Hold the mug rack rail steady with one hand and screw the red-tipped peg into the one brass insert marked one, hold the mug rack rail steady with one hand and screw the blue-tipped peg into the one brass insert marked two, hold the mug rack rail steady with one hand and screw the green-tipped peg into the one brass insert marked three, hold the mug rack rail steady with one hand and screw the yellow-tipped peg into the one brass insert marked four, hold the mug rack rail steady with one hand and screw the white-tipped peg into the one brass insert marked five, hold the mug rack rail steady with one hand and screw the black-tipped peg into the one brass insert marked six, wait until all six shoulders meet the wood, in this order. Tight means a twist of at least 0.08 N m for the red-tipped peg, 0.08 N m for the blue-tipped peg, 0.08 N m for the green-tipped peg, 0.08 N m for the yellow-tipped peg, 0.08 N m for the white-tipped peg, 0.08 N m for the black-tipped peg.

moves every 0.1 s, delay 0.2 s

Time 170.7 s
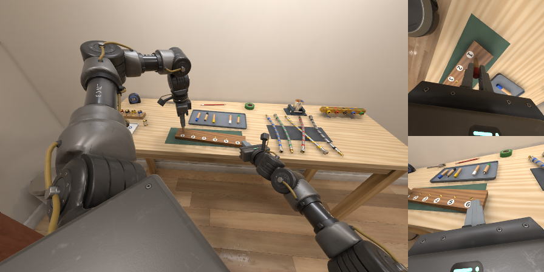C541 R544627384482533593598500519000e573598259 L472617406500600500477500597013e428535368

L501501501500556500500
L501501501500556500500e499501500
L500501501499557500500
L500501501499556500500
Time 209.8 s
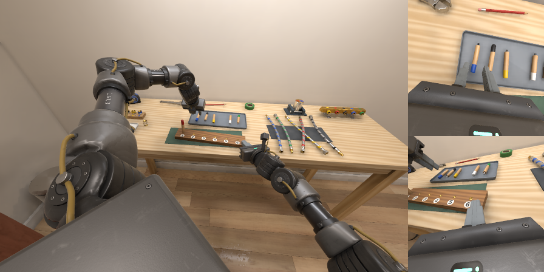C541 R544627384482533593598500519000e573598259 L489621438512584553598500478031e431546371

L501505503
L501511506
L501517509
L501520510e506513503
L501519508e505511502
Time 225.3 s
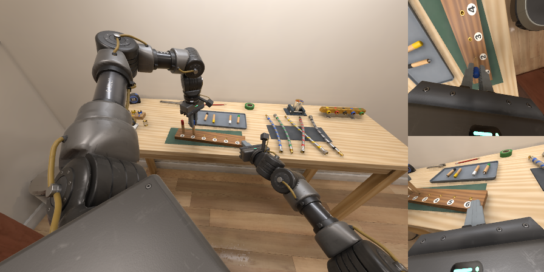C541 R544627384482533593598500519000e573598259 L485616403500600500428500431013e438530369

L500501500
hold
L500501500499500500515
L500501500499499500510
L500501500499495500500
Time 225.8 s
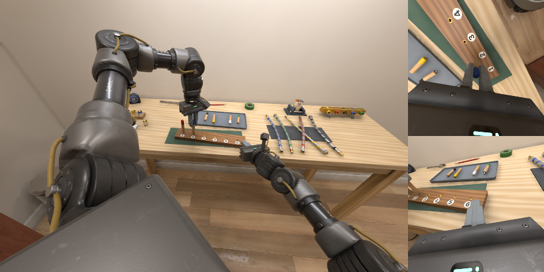C541 R544627384482533593598500519000e573598259 L485616403500600500416500446013e438530369

L501501501500476500500
L501501501500456501500
L500501501500446501500e501503501
L500500501500444500500
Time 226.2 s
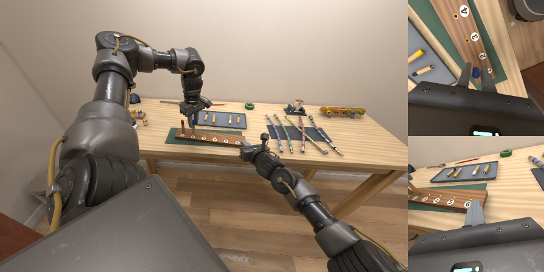C541 R544627384482533593598500519000e573598259 L485616403500600500431500428023e438530369

L501500500500444500500
L500501500500444500500
L501501501500443500500
L500501501500443501500e499502500
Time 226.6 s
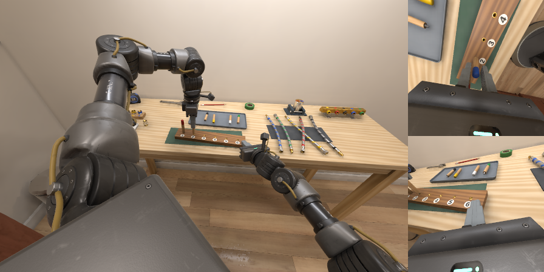C541 R544627384482533593598500519000e573598259 L486616403500600499505499400023e437532370

L501501501500443501500
L501500501500445501500
L500501501500444500500
L500501501500443500500
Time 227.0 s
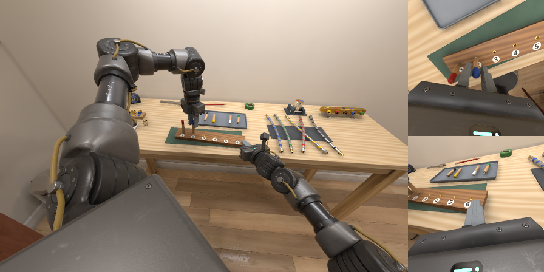C541 R544627384482533593598500519000e573598259 L485616403500600499571500430023e437534370

L500501500500444501500e499502500
L501501501500444501500
L501500501500443501500e500500500
L500501501500443501500e500496499
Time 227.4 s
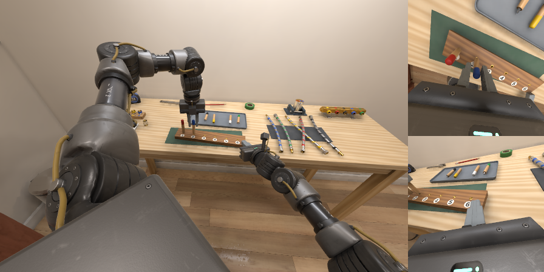C541 R544627384482533593598500519000e573598259 L485616403500600499600500505023e437536371

L501501501500444500500
L501501500500445500500
L500501500500444501500e501502501
L500501501500443501500e500495499
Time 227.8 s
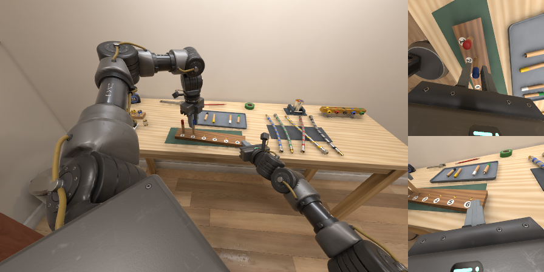C541 R544627384482533593598500519000e573597259 L486616403500600499556501583023e437536371

L501500501500444500500
L501500500500444500500
L500501501500443501500e499502500
L500501501500444501500e502498500
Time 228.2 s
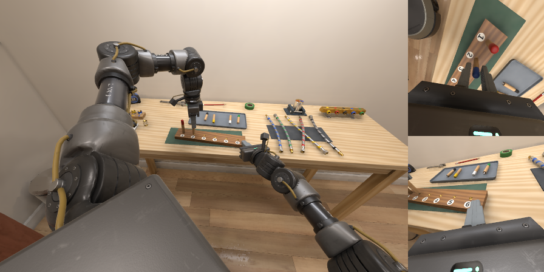C541 R544627384482533593598500519000e573598259 L486616403500600500486500599023e436536371

L501501501500444500500e500496499
L501501500500448500493
L500500500500466500500
L500501501500490500500
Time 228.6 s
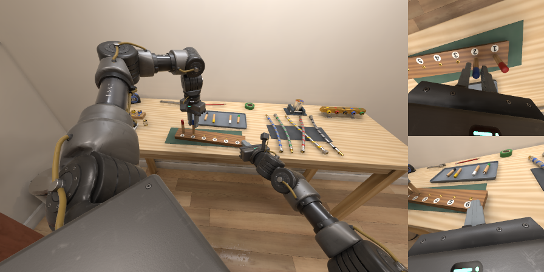C541 R544627384482533593598500519000e573598259 L485616403500600500412500548023e437536371

L500501501500519500494
L500501501499541500500
L500501501499551500495e502494499
L500501501500553500500
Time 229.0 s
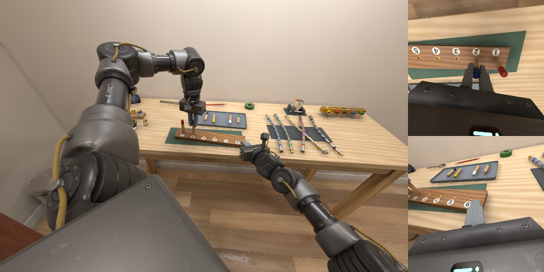C541 R544627384482533593598500519000e573598259 L485616403500600500412500548013e436536371

L500501501500553500495
L501501501499553500500
L501501501500553500500e501494499
L501501500500553499500
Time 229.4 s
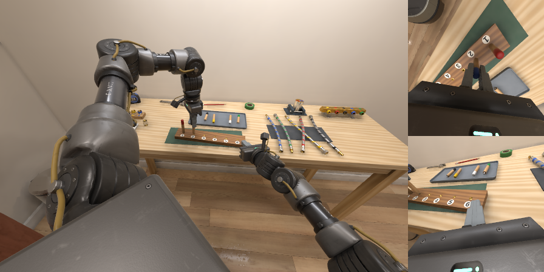C541 R544627384482533593598500519000e573597259 L485616403500600499472500596013e437535370

L500501500499553499500
L500501500499553500500e502494499
L500501501499553500500
L500501501499553500500
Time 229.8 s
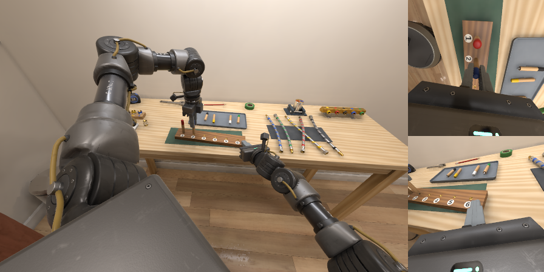C541 R544627384482533593598500519000e573598259 L485616403500600500547500588013e437533370

L500501500499552500500
L500501500499553500500
L500501500499553500500
L500501500499552500500
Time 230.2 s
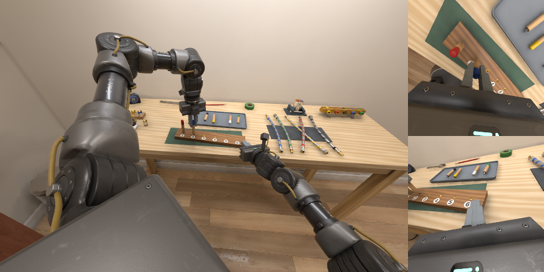C541 R544627384482533593598500519000e573598259 L485616403500600500596500529013e438531370

L500501500499553500500e501503501
L500501500499553500500
L500501501499553500500
L500501501499553500500
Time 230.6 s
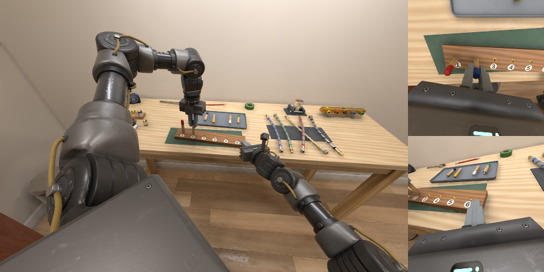C541 R544627384482533593598500519000e573597259 L485616403500600500588500453013e438531370

L500501501499553500500e500504501
L500501501499552500500
L500501501499553499500
L500501501499553499500
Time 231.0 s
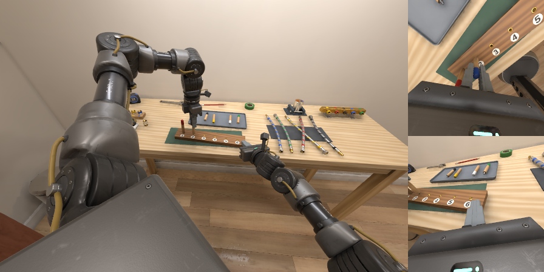C541 R544627384482533593598500519000e573597259 L485616403499600500530500405013e438531370

L500501501499553500500
L500501501499553500500
L500501501499553500500
L500501501499549500500
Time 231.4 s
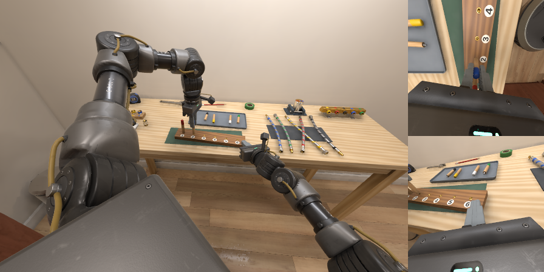C541 R544627384482533593598500519000e573598259 L485616403499600500454500411013e438530370

L500501501499531500500
L500501501499511500500
hold
L500501501499500500500
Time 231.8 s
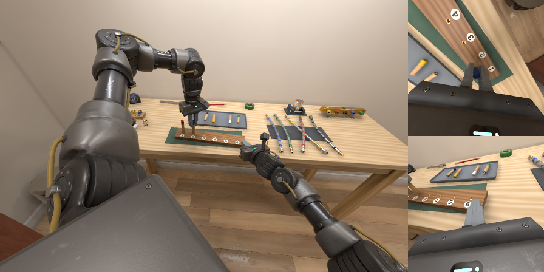C541 R544627384482533593598500519000e573598259 L485616403500600500413500450013e438529369

L500501501499500500515
L500501500499500500510
L500501500499495500500
L501500501500476500500
L501500501500456500500
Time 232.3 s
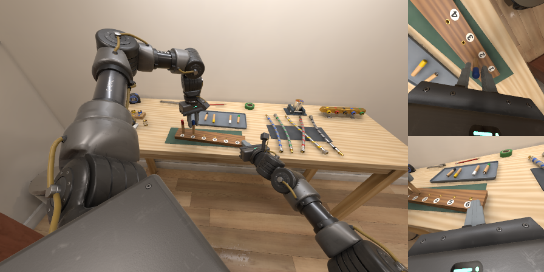C541 R544627384482533593598500519000e573597259 L485616403500600500414499450025e438529369

L501501501500446500500
L500501501500443501500
L500501501500444501500
L501501500500444500500e500503501
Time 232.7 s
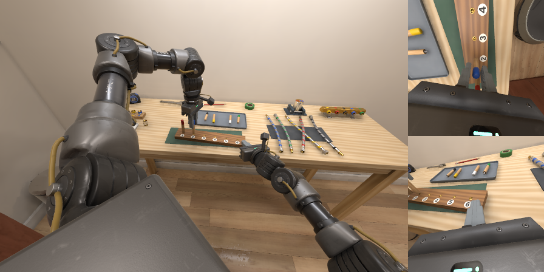C541 R544627384482533593598500519000e573598259 L485616403500600500451500413023e437531370

L500501500500443500500
L500500501500443500500
L500501501500444501500
L501501501500444501500
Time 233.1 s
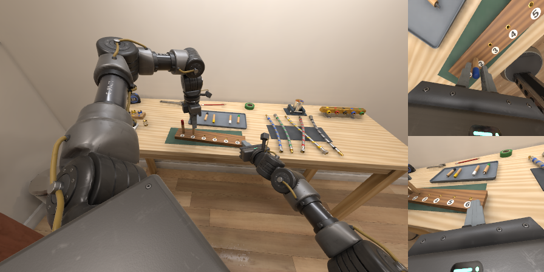C541 R544627384482533593598500519000e573598259 L485617403500600499541499409023e437534370

L501501500500444501500e499502500
L501501500500444500500
L500500501500445500500
L500501501500444501500
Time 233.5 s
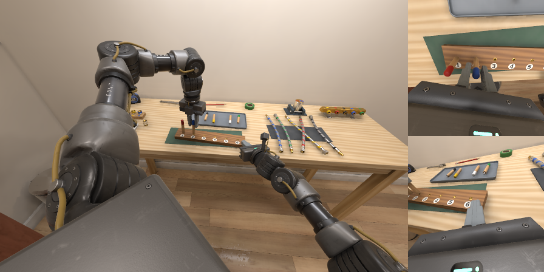C541 R544627384482533593598500519000e573597259 L485617403500600499595500470023e437536371

L500501501500444501500e500500500
L501501501500444501500e501495499
L501500501500444500500
L500501500500443501500
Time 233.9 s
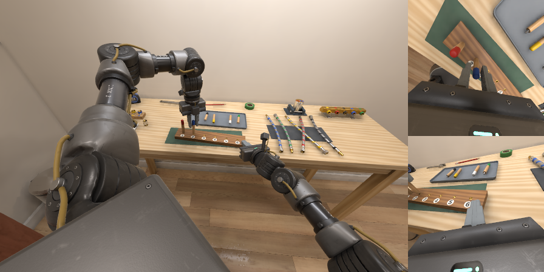C541 R544627384482533593598500519000e573598259 L485617403500600499587501549023e436537371

L500501501500443501500e499501500
L501501501500444500500e500495499
L501500500500445500500
L500501500500444501500
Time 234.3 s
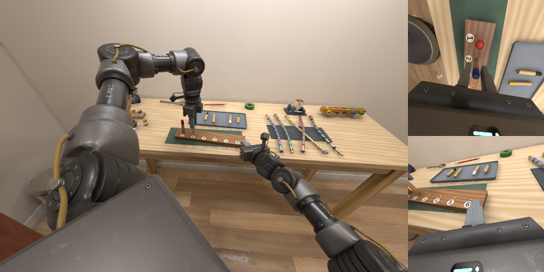C541 R544627384482533593598500519000e573598259 L485617403500600499522501598023e437537371

L500501501500444501500e501503501
L500501501500443500500e501498500
L500501501500443500500e500495499
L501501500500444500500
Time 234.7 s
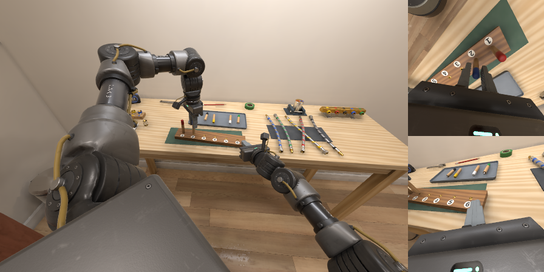C541 R544627384482533593598500519000e573598259 L485617403499600500443500582023e437537371

L501500501500444500500
L500501501500448500493
L500501501500466500500
L500500501500490500500e502497500
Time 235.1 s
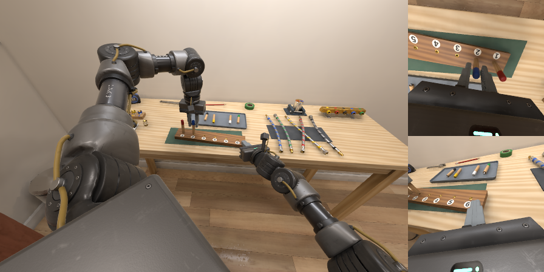C541 R544627384482533593598500519000e573598259 L485617403500600500401500514023e436537371

L501501500500521500500
L501501500500544500500
L500501501500554500500
L500500501499556500493e502494499
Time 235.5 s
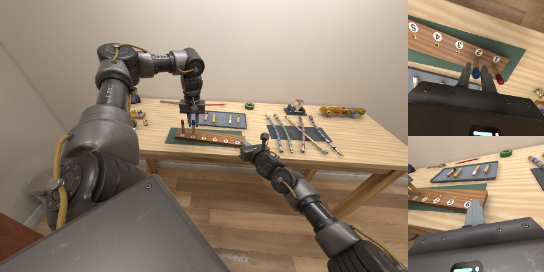C541 R544627384482533593598500519000e573598259 L485617403500600500401500517023e436537371

L501500501499557500500
L500501501500556500495
L500501501500556500500e501495499
L500501501500557500495
